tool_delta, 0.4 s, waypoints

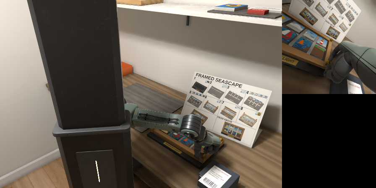R 264 729 753, 0 100 0, 84 0 55, 5, tips 23 38 128, 24 70 130, 8 54 75, -13 52 67. Base. Camera 782, -1 47 88, 100 3 0

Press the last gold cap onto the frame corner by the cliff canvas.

R499501502500500500495t501505498i501495498m500500500r500500500 B500500500
